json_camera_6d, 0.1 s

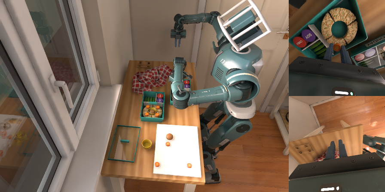R 251 -387 1746, 3 71 70, 99 5 -10, 13. L 212 -52 1526, 1 72 69, -78 44 -45, 24. Base. Camera 1099, -3 -72 -70
{"right": {"position": [0.251, -0.387, 1.746], "rotation": [0.108, -0.698, 0.708, 0.994, 0.052, -0.101], "gripper": 0.013}, "left": {"position": [0.212, -0.052, 1.526], "rotation": [0.627, 0.531, -0.570, -0.779, 0.441, -0.447], "gripper": 0.024}, "base": [0.000, 0.000, 0.000]}

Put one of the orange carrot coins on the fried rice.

{"right": {"position": [0.251, -0.387, 1.746], "rotation": [0.108, -0.698, 0.708, 0.994, 0.052, -0.101], "gripper": 0.013}, "left": {"position": [0.212, -0.042, 1.539], "rotation": [0.627, 0.531, -0.570, -0.778, 0.450, -0.438], "gripper": 0.021}, "base": [0.000, 0.000, 0.000]}
